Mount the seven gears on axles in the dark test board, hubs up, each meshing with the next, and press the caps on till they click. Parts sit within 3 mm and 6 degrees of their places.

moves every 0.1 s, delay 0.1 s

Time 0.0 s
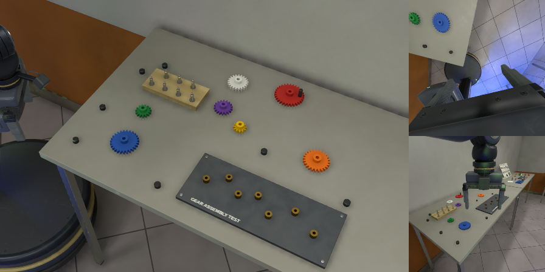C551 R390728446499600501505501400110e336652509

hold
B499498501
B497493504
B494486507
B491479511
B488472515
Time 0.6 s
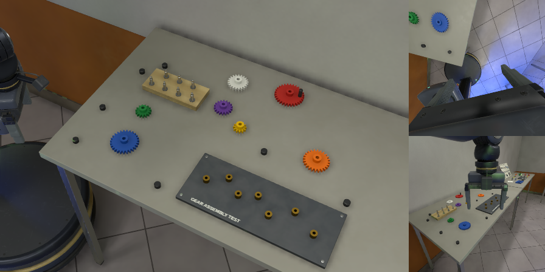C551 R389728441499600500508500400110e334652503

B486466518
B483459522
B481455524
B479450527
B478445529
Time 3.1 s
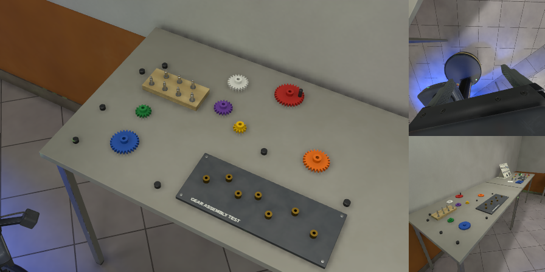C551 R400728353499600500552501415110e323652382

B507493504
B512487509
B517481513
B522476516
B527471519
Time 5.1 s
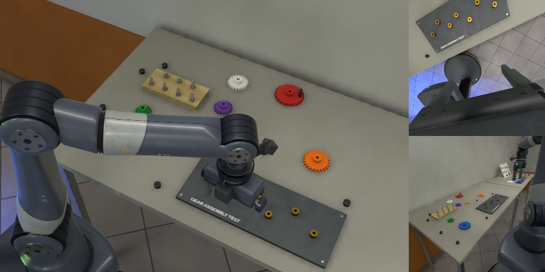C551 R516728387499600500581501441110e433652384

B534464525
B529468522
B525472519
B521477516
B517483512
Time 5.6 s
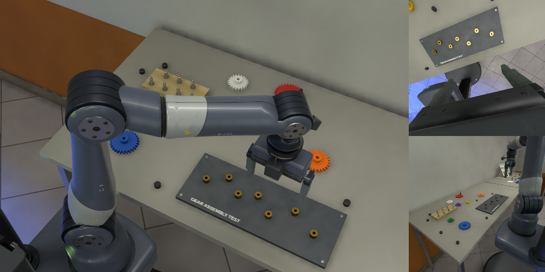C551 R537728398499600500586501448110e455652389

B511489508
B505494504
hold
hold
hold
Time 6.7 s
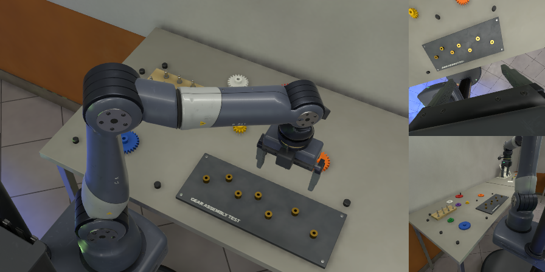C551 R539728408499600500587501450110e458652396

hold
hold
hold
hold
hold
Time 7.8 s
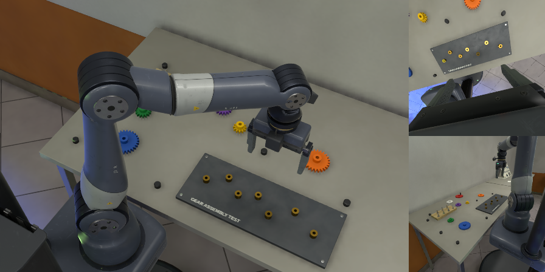C551 R534730419499600499587500450103e454652399

R477511546501500500460
R476511546501500500460
R476511547501500500460
R477511546500500500460
R477512547500500500462
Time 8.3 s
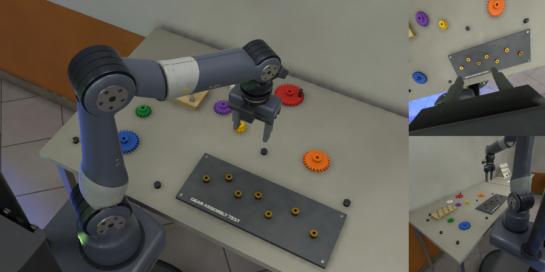C551 R522736444500600499587500450058e453652404

R476513547501500501500
R477513546
R477513546
R477513546
R477514546
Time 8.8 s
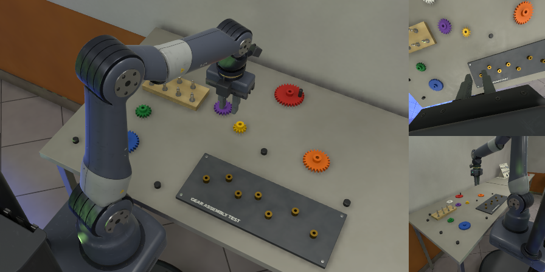C551 R510743470499600499587500450024e456654414

R478515545
R478515546501500500500
R477515545
R477515544
R478517545
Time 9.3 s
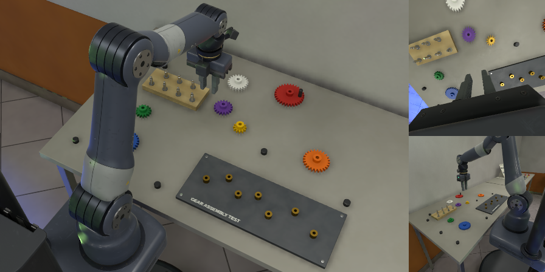C551 R497752497500600499587500450024e459660430

R478518544
R478518544
R479519543
R479521542
R479523541
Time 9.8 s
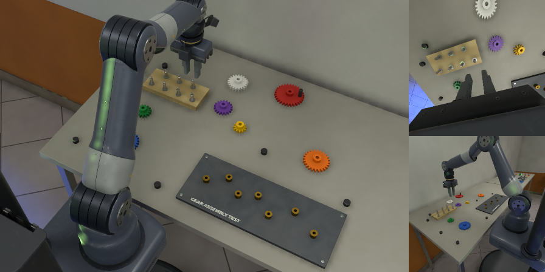C551 R485763522500600499587500450024e459671449

R481524536
R484525531
R489523523
R493520515
R496515508
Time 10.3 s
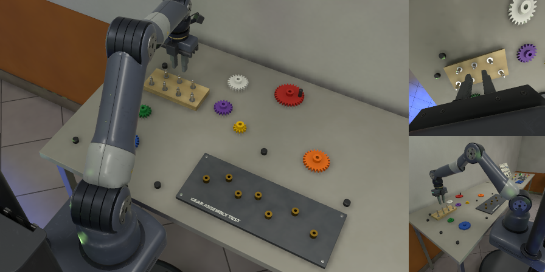C551 R478775537500600499587500450024e458684463

R498510503
R500505500
R501502499
hold
hold
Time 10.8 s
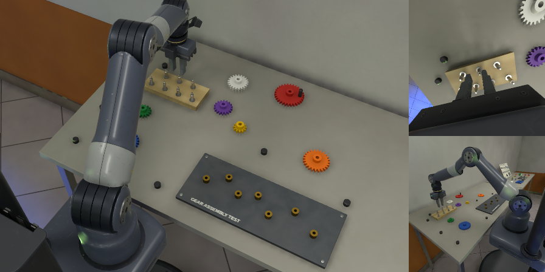C551 R477780539500600500587500450024e458685464

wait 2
R500499498
R500499497
hold
R500498498
hold
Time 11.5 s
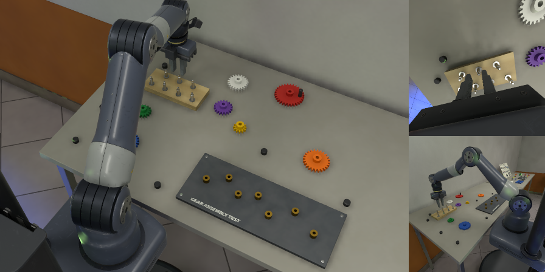C551 R477779538500600500587500450024e458685464

hold
R501500497
R502503494
R502511495
R501518498500500500494
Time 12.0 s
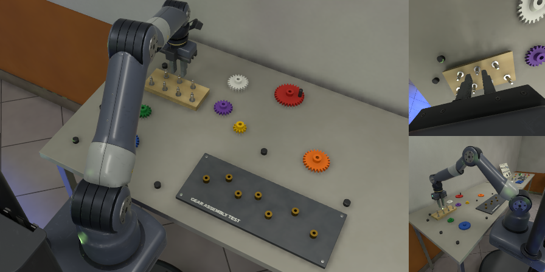C551 R478782537500600500587500450024e458685464

R500515499
R500507499
hold
R500500499
R500499499501500500482
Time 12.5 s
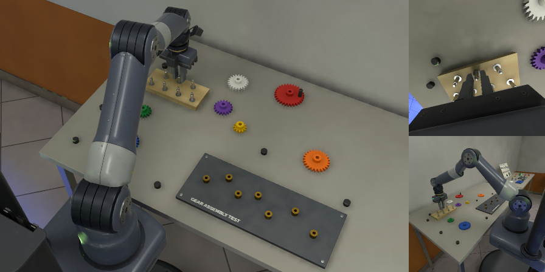C551 R478786537500600500587500450018e458687465

hold
R500499498500500500500
hold
R500499499
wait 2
R500495499
R500490499
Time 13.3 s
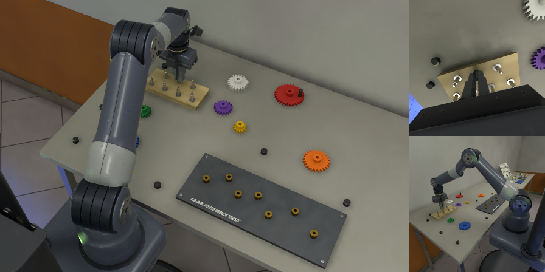C551 R478786537500600500587500450009e458686465

R500484499
R501480498
R505473492
R510467484500501500500
R517469472500503500500
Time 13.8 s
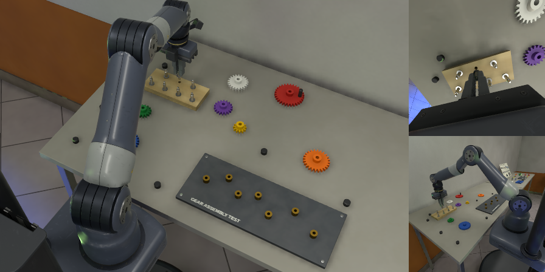C551 R480774534500600500586500450009e458680459

R524475462500504500500
R529480456500503500500
R530485454499503500500
R530489453499504500500
R530492453500504500500
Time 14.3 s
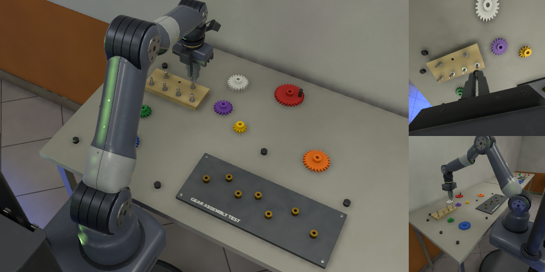C551 R492764513500600500583500444009e462667442

R531494452500504500500
R531495453499504499500
R531497453499504499500
R530498453500504500500
R531499452500504500500
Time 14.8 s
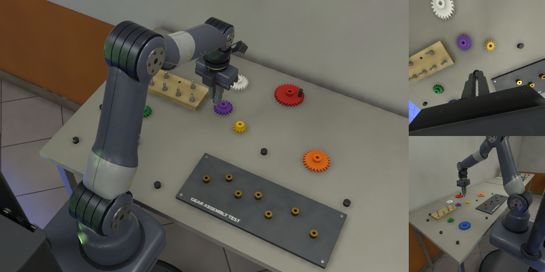C551 R510762485500600501578500438009e465660427

R531500452499504500500
R531501453499504499500
R530501454500503499500
R530502453500503500500
R531503453499504500500
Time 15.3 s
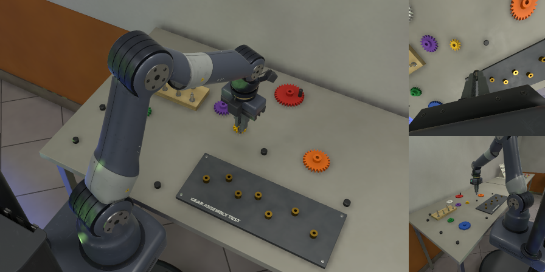C551 R525762462500600501574501433009e469658417

R530505453499504499500
R530506453499504499500
R531506453499504500500
R531506453500504500500
R530508453500504499500
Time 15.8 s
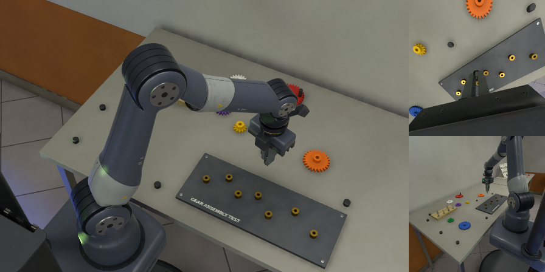C551 R541765436499600500569501428009e477660409

R530509454499504499500
R530510454499504500500
R529511455500504500500
R526513459500503499500
R524514463499503499500
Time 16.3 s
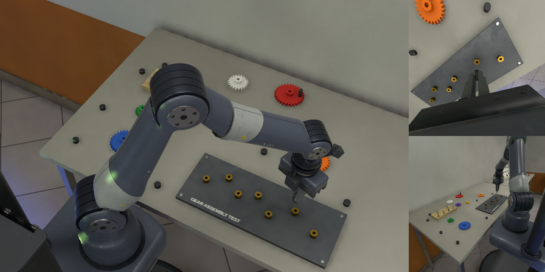C551 R556771411500600501563501423009e489665400

R519514471
R514514478499502500500
R508512487
R504509494
R502505497
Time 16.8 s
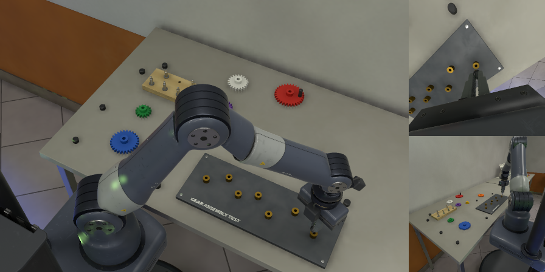C551 R564779398500600500561500421009e496671396

R500502499
hold
hold
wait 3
R498500501
R498500502
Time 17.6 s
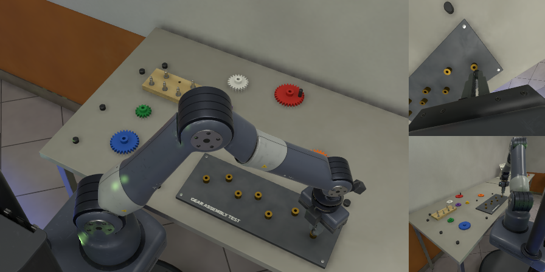C551 R564780398500600500561500421009e496671396

hold
hold
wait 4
R501501501
R502502503
R502502505
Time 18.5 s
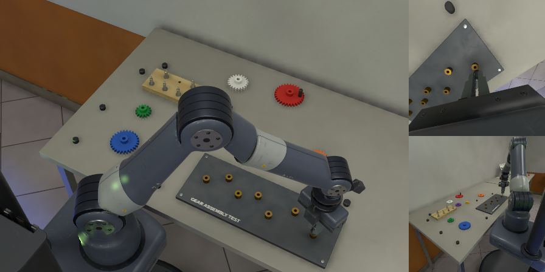C551 R565780399500600500561500421009e497671397

R502502504
R501503502
R500505501
R499506501
R499508500
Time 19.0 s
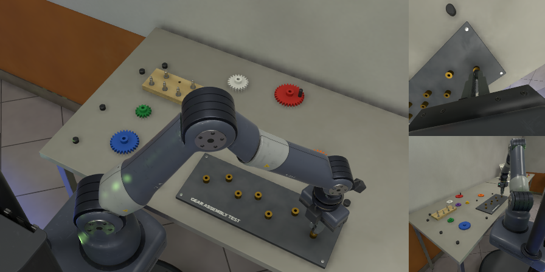C551 R566782400500600500561500421009e499673397

R499507500
R499505500
R500502500
hold
hold
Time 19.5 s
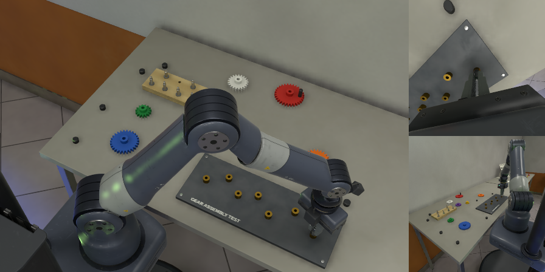C551 R565785400500600500561500421009e499674397

R500501500500500499511
hold
hold
hold
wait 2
R499495500
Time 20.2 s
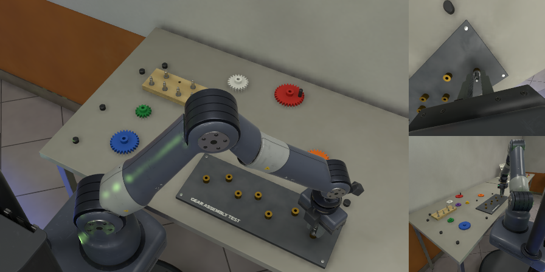C551 R566785400500600500561499421020e499674397

R499491500
R499484500
R498479502500500500504
R493477510
R486478522501499500500
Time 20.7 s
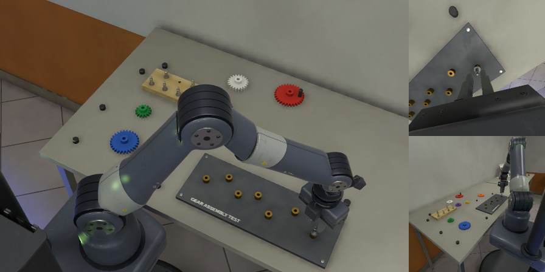C551 R564776403501600500561499421024e495670398

R479481534500498500500
R474486541500497501500
R472490544500497501500
R471492545500498500500
R471493546501498500500
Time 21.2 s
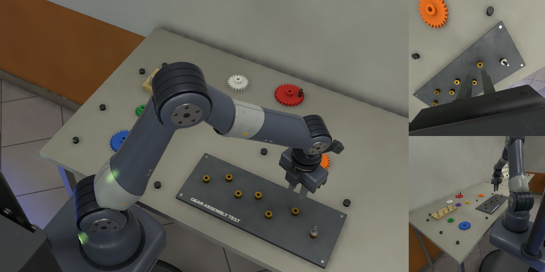C551 R550769426501600499565499424024e484663407

R471494546501497500500
R471496546501497500500
R471497546500497501500
R471497545500497501500
R472498546501497500500
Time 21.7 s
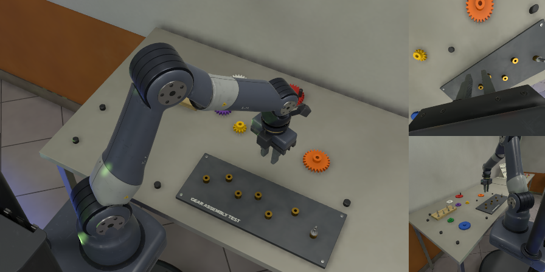C551 R536767450500600499568499427024e475661416

R472499545501497500500
R471499546
R471499546501498501500
R471500546501497501500
R472501546500497500500
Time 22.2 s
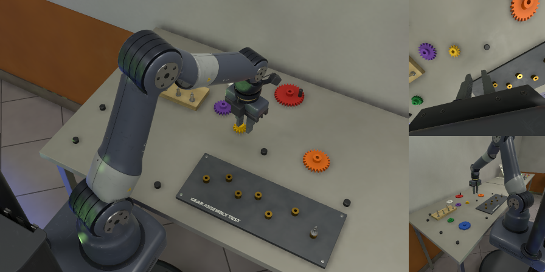C551 R521767475500600500572500430024e471662426

R471502546500497500500
R471502546501497500500
R471503545501497501500
R472504545501497501500
R472504545501498500500
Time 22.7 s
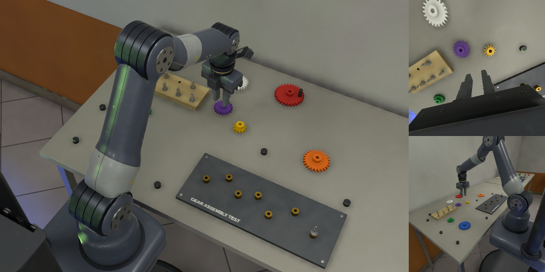C551 R506769500500600500576500434024e467667439

R471505545501498500500
R472507544500497500500
R475509541500497500500
R477510536501498501500
R481511529501498501500
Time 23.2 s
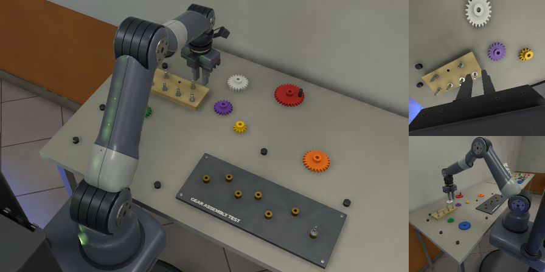C551 R492773524500600499578499438024e464677454

R486511521
R492510512
R496508506
R499505502
hold
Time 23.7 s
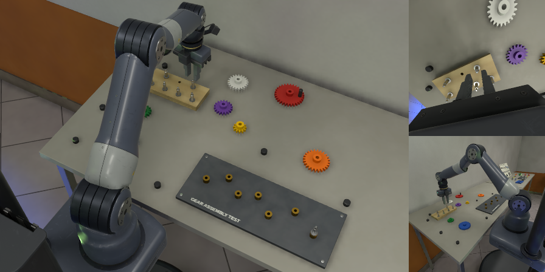C551 R488779531500600500579500439024e463682460

hold
R500499498
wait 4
R501499498
hold
hold
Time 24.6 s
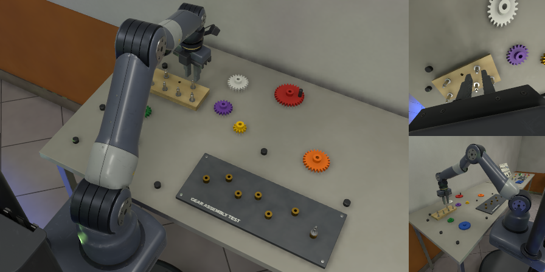C551 R488779531500600500579500439024e463682460

R500499498
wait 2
R500502499
R500507499
R500514499
R500518499500499500495
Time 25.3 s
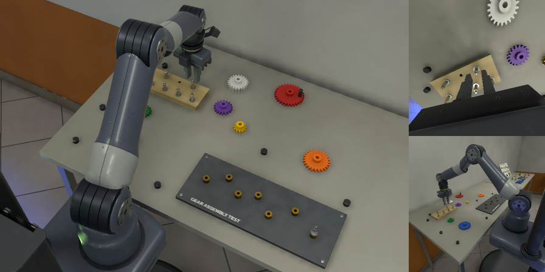C551 R488783531500600500579500439024e463683461

R500514499
R500507499
R500502499
hold
hold
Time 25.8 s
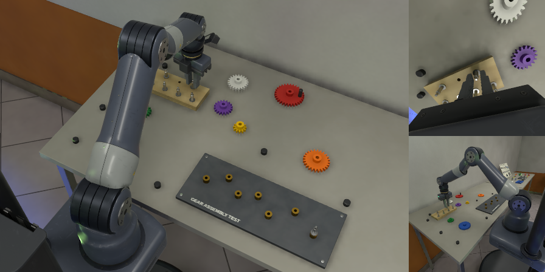C551 R488787531500600500580500439019e464685462

R500499499501500500481
hold
hold
hold
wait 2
R500495499
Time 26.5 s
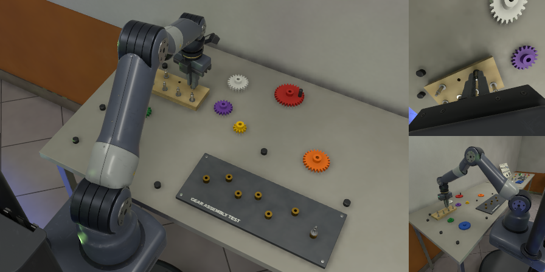C551 R488787531500600500580500439009e464685462

R500490499
R500484499
R501481497
R507478488500501500500
R515477476
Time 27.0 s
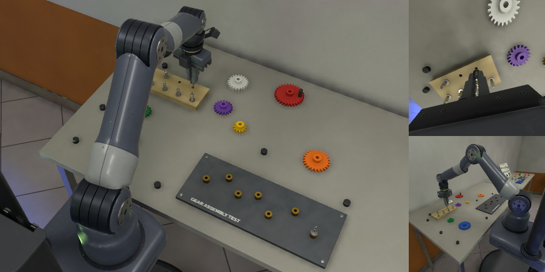C551 R490778529500600501579500439009e463680458

R522482464499501500500
R526487456499502500500
R528490453
R529492452500501500500
R529494452500502499500
